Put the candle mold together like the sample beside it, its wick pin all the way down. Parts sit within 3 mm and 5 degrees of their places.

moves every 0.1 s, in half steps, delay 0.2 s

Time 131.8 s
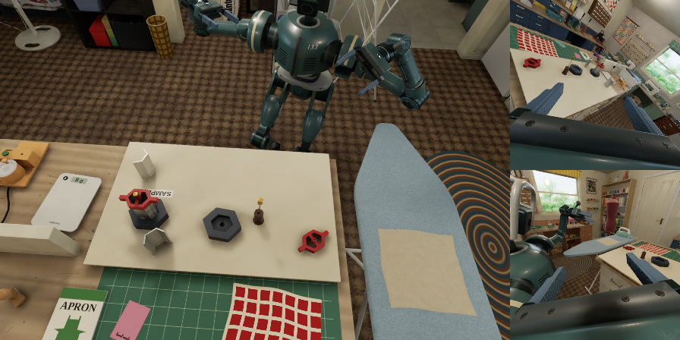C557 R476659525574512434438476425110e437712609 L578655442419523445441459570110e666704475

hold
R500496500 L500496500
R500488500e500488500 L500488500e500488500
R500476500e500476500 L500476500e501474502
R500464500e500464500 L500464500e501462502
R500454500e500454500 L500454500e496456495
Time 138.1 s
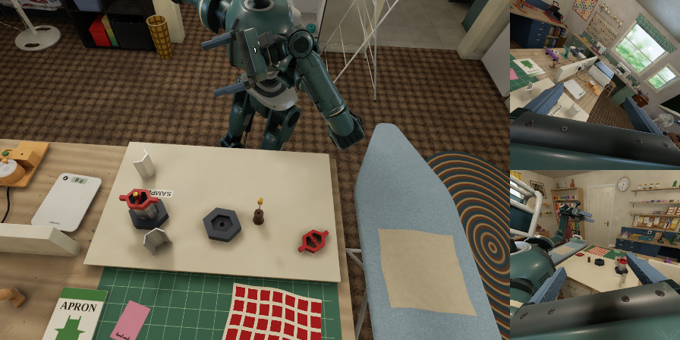C557 R415616513541512410413476457110e413668605 L474612396404523483475459588110e568660389

hold
hold
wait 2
L491514487499498496496
L480532473498498492489
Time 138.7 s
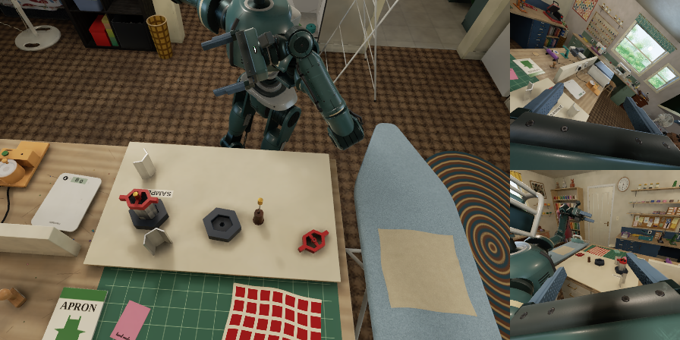C557 R415616513541512410413476457110e413668605 L474612396404523483475459588110e568660389

L467552458496496489500
L459564447495496485492
L454570440494494481500
L451574438496494480492
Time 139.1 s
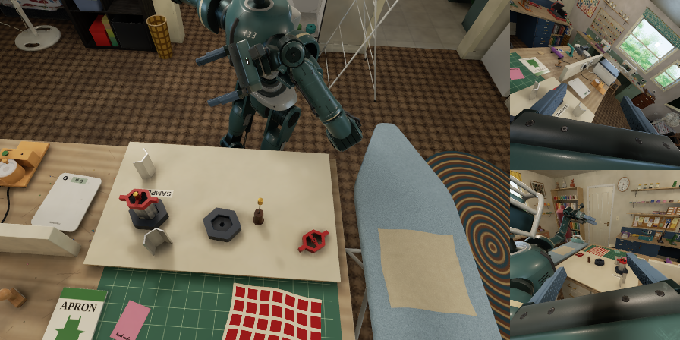C557 R415616513541512410413476457110e413668605 L470618391406527481471461588099e567662389

L451574438496494480500
L453576438496494480492
L453574438494494481500
L453574438496494480492
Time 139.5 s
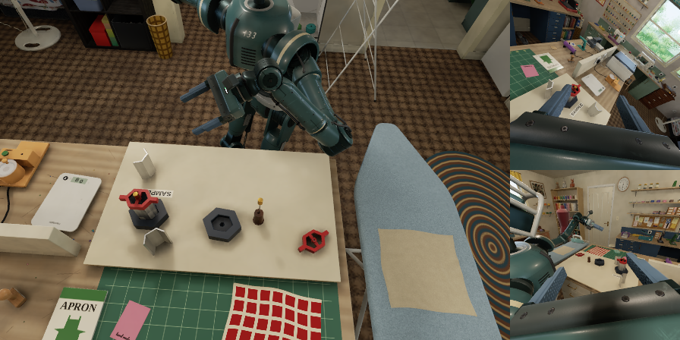C557 R415616513541512410413476457110e413668605 L459635376412541476462470588079e561665388

L453572438496494480500
L453572438497492482493
L453574438497492482500
L453574438496494480492
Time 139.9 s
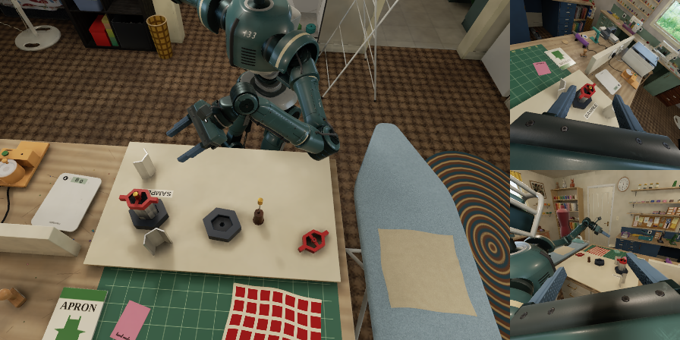C557 R415616513541512410413476457110e413668605 L450650363419552471455478587063e552669386

L455572439498494480500
L455572439498494480492
L453572438498494482500
L453570438498494482492
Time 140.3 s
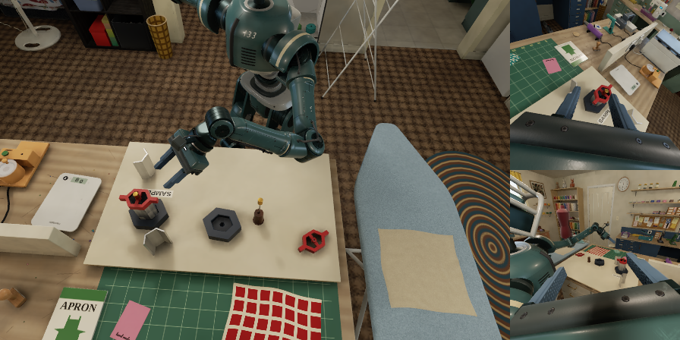C557 R415616513541512410413476457110e413668605 L440665351428562467449486585048e541672385

L455570437498494482500
L455570439498494480493
L456574441498494482500
L461572448499494484500
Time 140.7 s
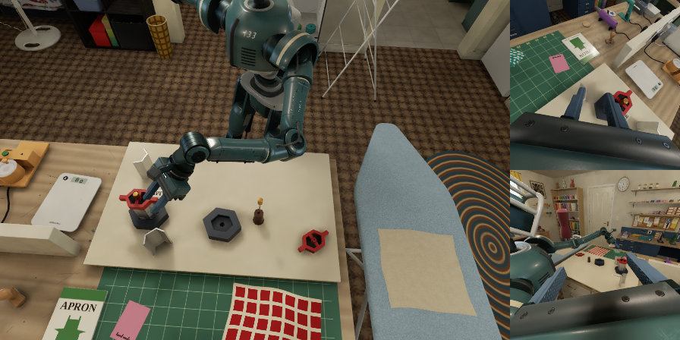C557 R415616513541512410413476457110e413668605 L432678339437569465445493583036e528672386

L474562462500494490500
L486548478499496494500
L494526491
hold
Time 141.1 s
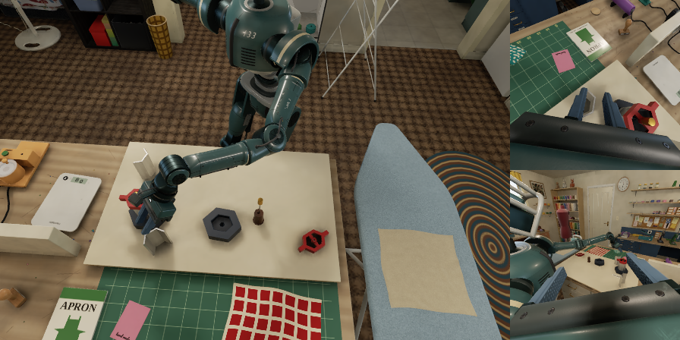C557 R415616513541512410413476457110e413668605 L423695328448576462441499581029e513670390

L500500500
hold
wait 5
L501512504
L500524510502500502500
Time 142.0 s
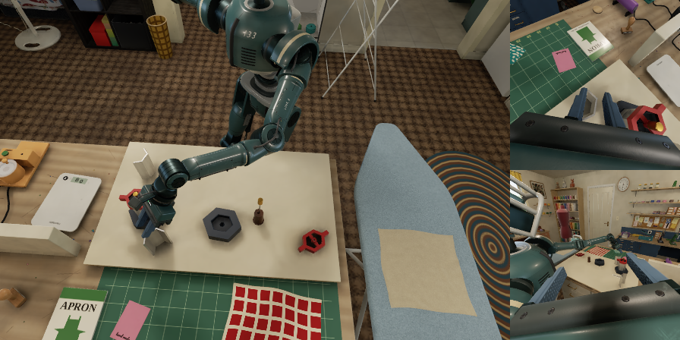C557 R415616513541512410413476457110e413668605 L423697328448576462441500581029e512671390

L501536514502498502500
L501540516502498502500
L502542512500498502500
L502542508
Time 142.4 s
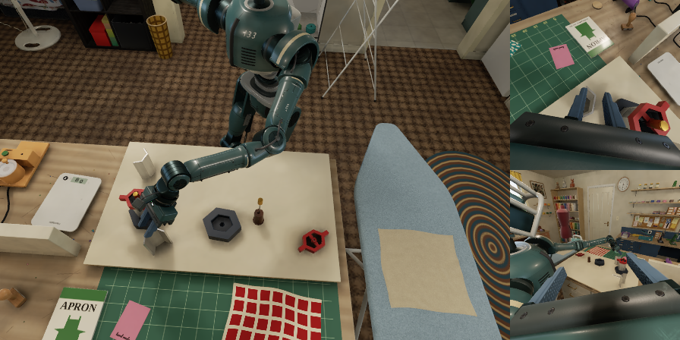C557 R415616513541512410413476457110e413668605 L423702330448576462440499580029e513673390

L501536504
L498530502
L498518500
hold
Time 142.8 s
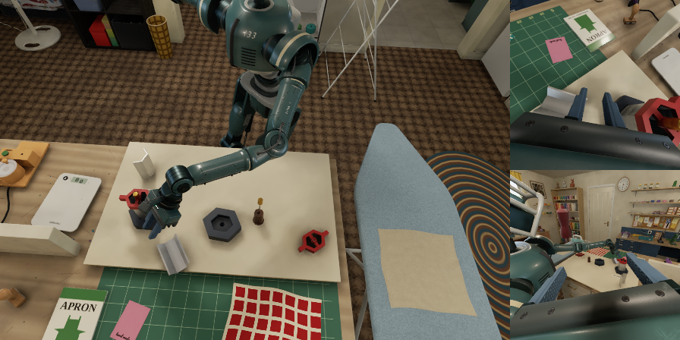C557 R415616513541512410413476457110e413668605 L423710331448576462439498580029e515678391

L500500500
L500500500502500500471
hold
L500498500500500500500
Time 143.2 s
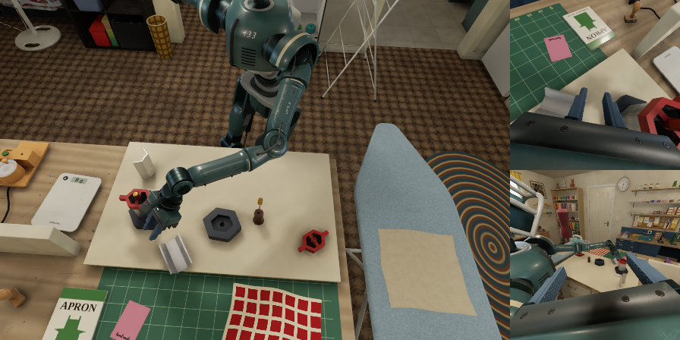C557 R415616513541512410413476457110e413668605 L423712331448576462440498580029e515679391

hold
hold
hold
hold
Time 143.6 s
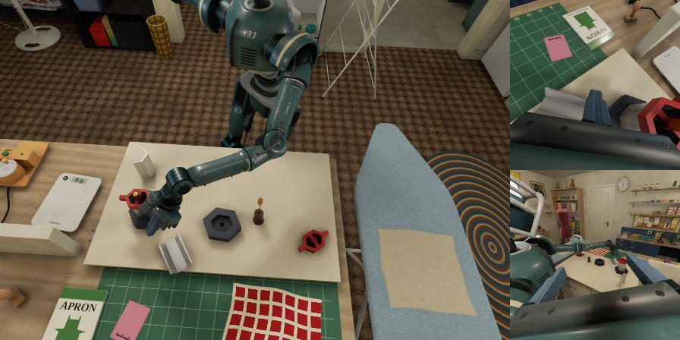C557 R415616513541512410413476457110e413668605 L423712331448576462440498580000e515679391

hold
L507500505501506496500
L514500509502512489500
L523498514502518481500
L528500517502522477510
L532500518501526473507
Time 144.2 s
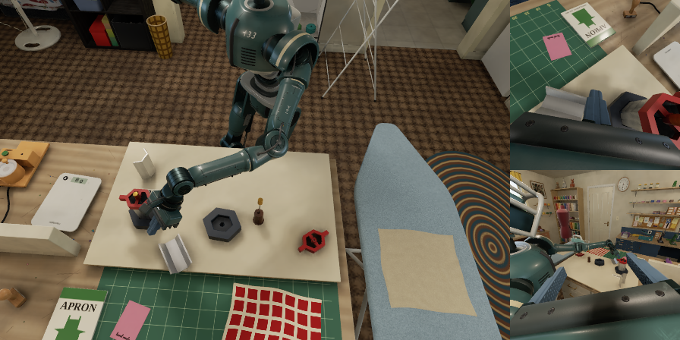C557 R415616513541512410413476457110e413668605 L425712332449578465443500582000e516678391

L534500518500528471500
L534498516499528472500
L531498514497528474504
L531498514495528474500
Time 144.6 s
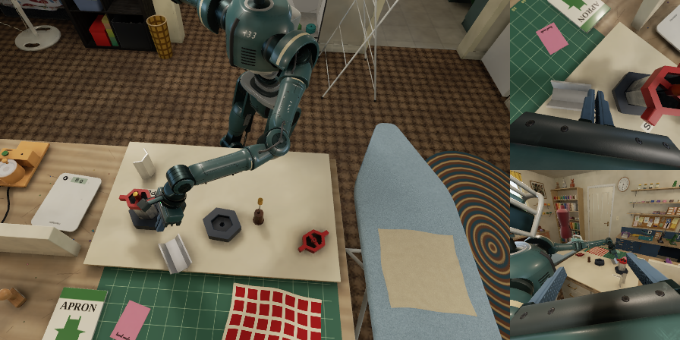C557 R415616513541512410413476457110e413668605 L431712336458587473459508591004e517675390

L531498512495526473500
L530498508493526473500
L528496507491526473503
L528498507489528476500
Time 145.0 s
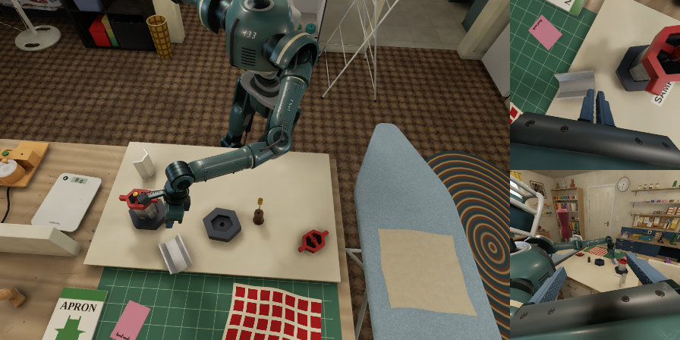C557 R415616513541512410413476457110e413668605 L437711339469592477478516596006e517672389

L525496505489528476500
L525496501487528476500
L520496500485526476503
L520496496484526479500
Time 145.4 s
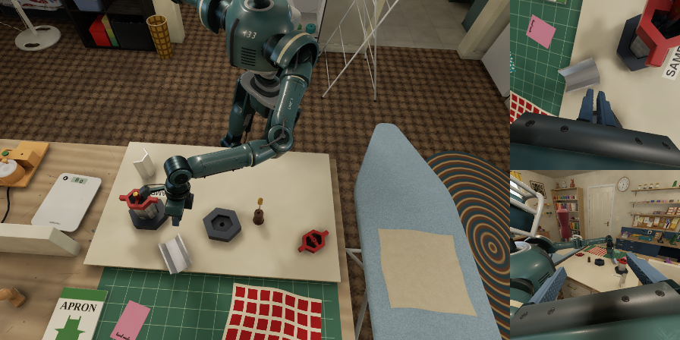C557 R415616513541512410413476457110e413668605 L443711340483595475504526596008e518670388

L517494495482528481500
L517494491482528481500
L512494489480528481503
L509494484478528484500
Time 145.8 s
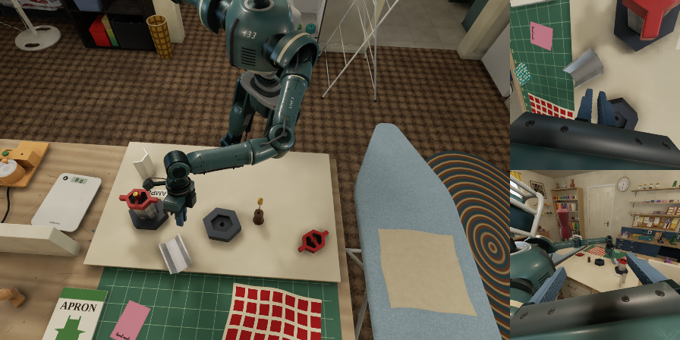C557 R415616513541512410413476457110e413668605 L447710340492594466527535590011e520669387

L506496480477528486500
L504498479477526486500
L502502479475526489503
L500510480476528491500
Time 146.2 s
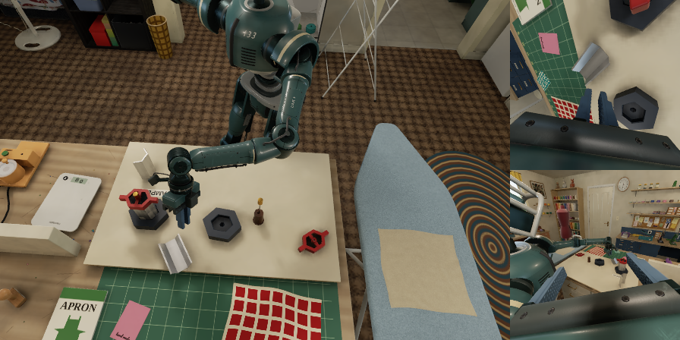C557 R415616513541512410413476457110e413668605 L449709337494589455546542578014e523668386

L500524480476528492500
L500546482476526494500
L499564484479522496500
L500568490485514499500
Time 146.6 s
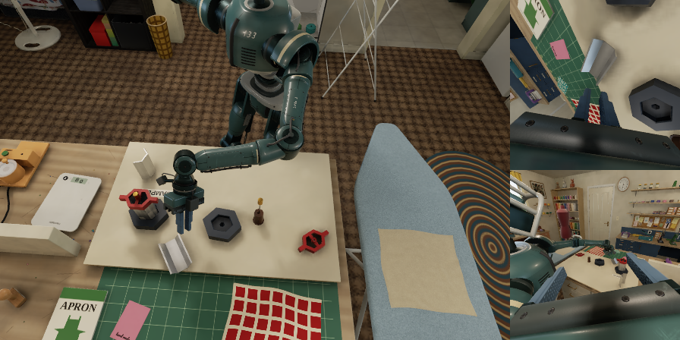C557 R415616513541512410413476457110e413668605 L450711332490579440565551556017e527669386

L501558494
L500532498498502500500
hold
hold
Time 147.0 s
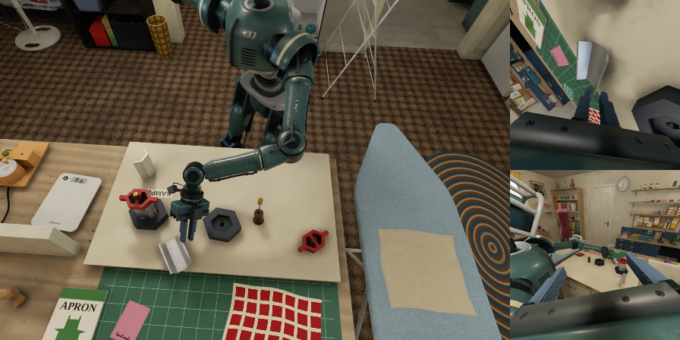C557 R415616513541512410413476457110e413668605 L450723330485573433571555544017e530674387

hold
hold
hold
L502498500
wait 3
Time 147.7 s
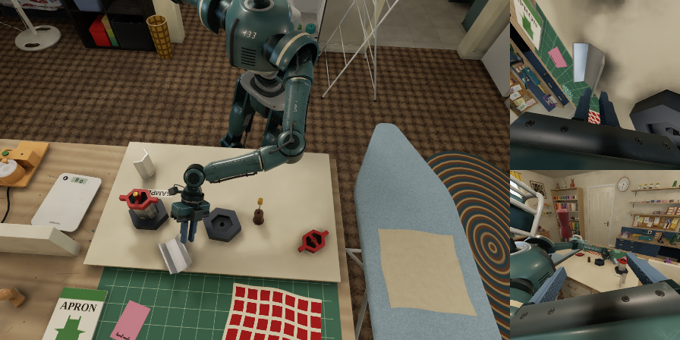C557 R415616513541512410413476457110e413668605 L450725330484573433571555543017e530675387

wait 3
L495508497
L491516494502500502500
L486526491
L484526489
L486526491
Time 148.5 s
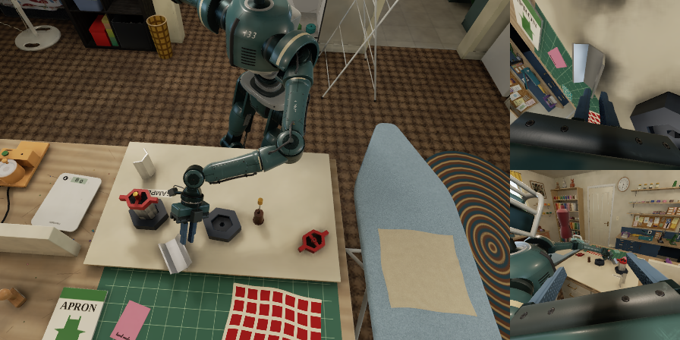C557 R415616513541512410413476457110e413668605 L449726330484573433571555543017e529675387

L489520494
L493512497
hold
hold
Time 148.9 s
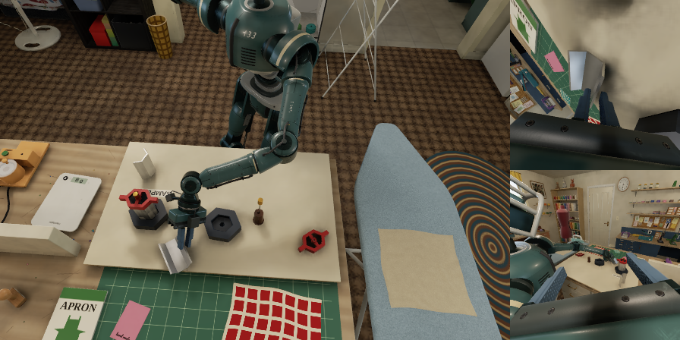C557 R415616513541512410413476457110e413668605 L446732327484573434571555544017e524678388

L500498500500500500483
hold
hold
hold
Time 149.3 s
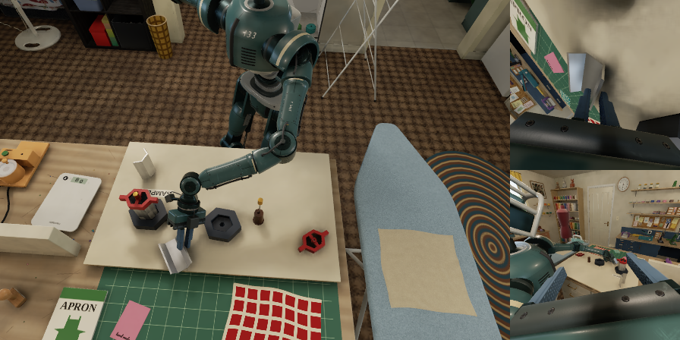C557 R415616513541512410413476457110e413668605 L446732327484573434571555544017e524678389

hold
hold
L500480500
L500456500
L500430500504498501500
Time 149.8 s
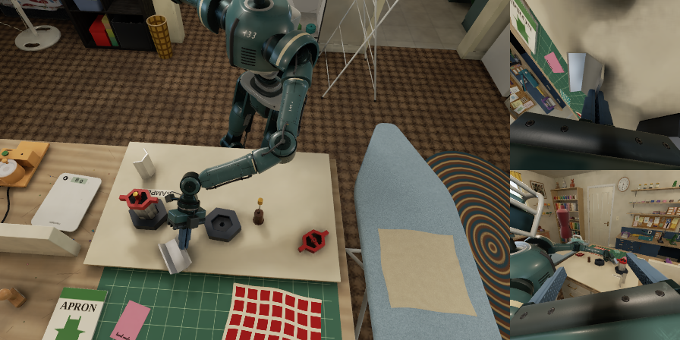C557 R415616513541512410413476457110e413668605 L446732327484573434571555544003e524678389

L501424504509492502500
L499438504517486505500
L495464507526482509500
L494484509529480513500
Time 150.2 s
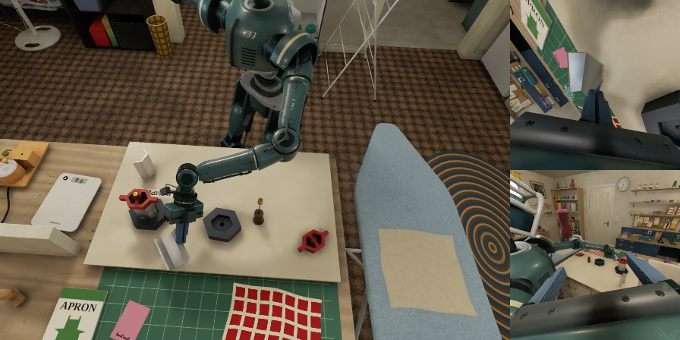C557 R415616513541512410413476457110e413668605 L446720327485575436570554547003e525673387

L494490509527478513500
L494494509527478513500
L494496509528478517500
L494496509526480519500
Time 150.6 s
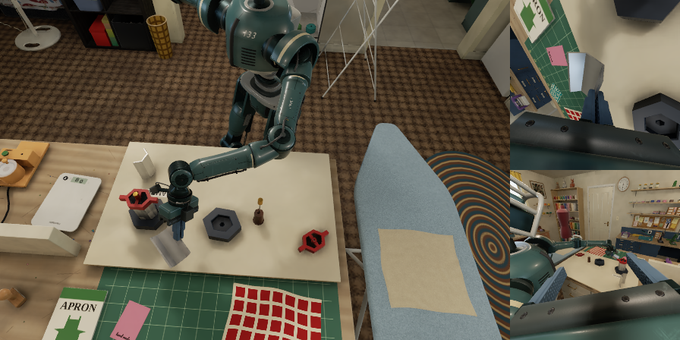C557 R415616513541512410413476457110e413668605 L445715329487586451556547568003e520670387

L493498507524480520500
L491498508522480520500
L489498508523478522500
L491498508521478524500
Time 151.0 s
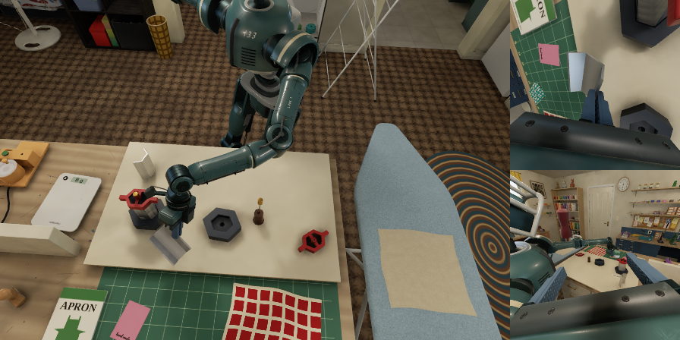C557 R415616513541512410413476457110e413668605 L443714331481592466539539584003e518669388

L491498508519478525500
L491500506519480525500
L489500506518480527500
L489500506516478528500
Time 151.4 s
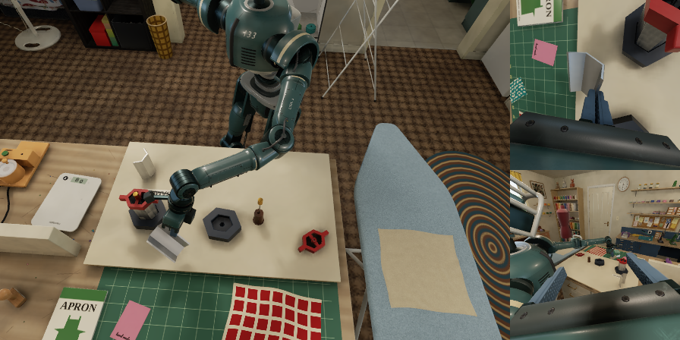C557 R415616513541512410413476457110e413668605 L441714333470592476519530593003e519670388

L489498506514478528500e525526501
L489498504512480530500
L488498502510480531500
L488498502510480531500
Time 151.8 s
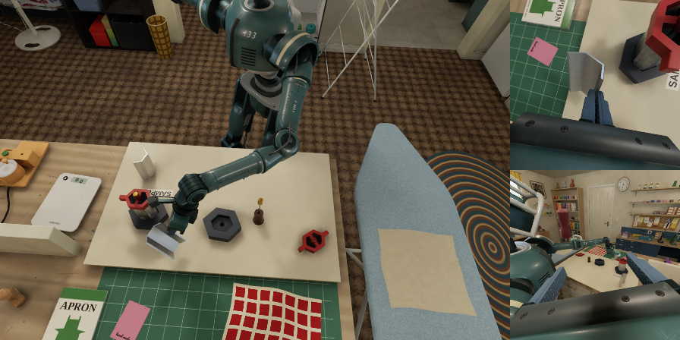C557 R415615513541512410413476457110e413668605 L439713334455587481499521598003e523674388

L488498502508480531500
L490500502506480531500
L490500502504478532500
L490500502502478532500
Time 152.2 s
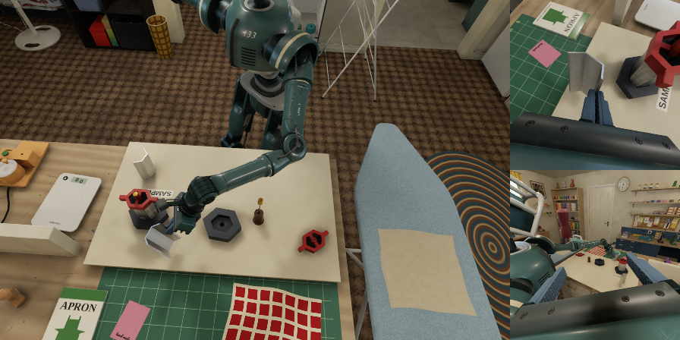C557 R415616513541512410413476457110e413668605 L437713334442578479483514598003e529679388

L488500502500480533500
L490502500498480531500
L492506500498480529500
L494512499497484525500
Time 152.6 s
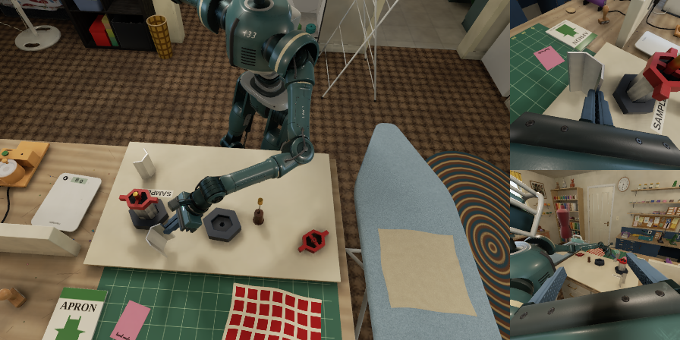C557 R415616513541512410413476457110e413668605 L434713334428562469464505593003e537685390

L496514499497490517500
L498510500498494509500
hold
hold
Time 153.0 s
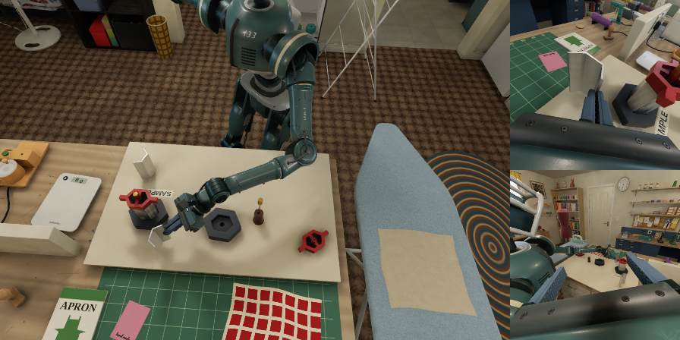C557 R415616513541512410413476457110e413668605 L433715334423551461455501589003e540691393

hold
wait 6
L500510502
L502522502
L502528502500498500500
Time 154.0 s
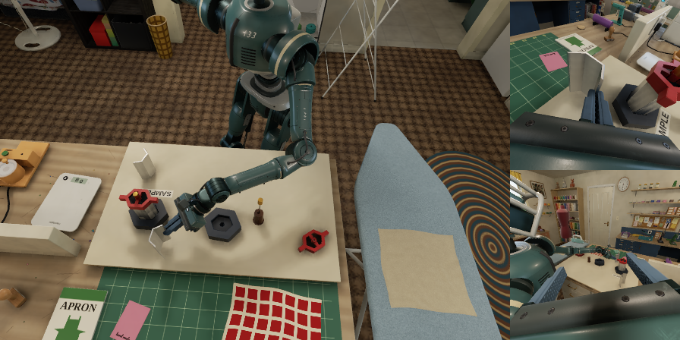C557 R415616513541512410413476457110e413668605 L433716334423550460454500589003e541692393

L500522502
L498516502
L500516500
hold
